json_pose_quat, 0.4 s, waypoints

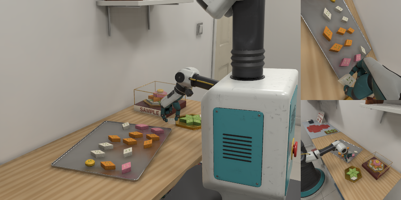R 448 -596 63, -3 -23 -97, 88 46 -13, 16, tips 15 26 124, 16 70 125, 6 43 66, -10 41 60, -21 41 54. Base. Camera -116 653 610, 45 -84 -32, -88 -47 -2
{"arm": {"position": [0.448, -0.596, 0.063], "rotation": [0.047, 0.507, 0.854, -0.105], "gripper": 0.016, "thumb": [0.015, 0.026, 0.124], "index": [0.016, 0.070, 0.125], "middle": [0.006, 0.043, 0.066], "ring": [-0.010, 0.041, 0.060], "little": [-0.021, 0.041, 0.054]}, "base": [0.000, 0.000, 0.000]}

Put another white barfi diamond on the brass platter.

{"arm": {"position": [0.435, -0.678, 0.055], "rotation": [0.100, 0.543, 0.830, -0.073], "gripper": 0.002, "thumb": [0.016, 0.031, 0.123], "index": [0.016, 0.064, 0.124], "middle": [0.006, 0.043, 0.067], "ring": [-0.010, 0.041, 0.059], "little": [-0.020, 0.040, 0.055]}}
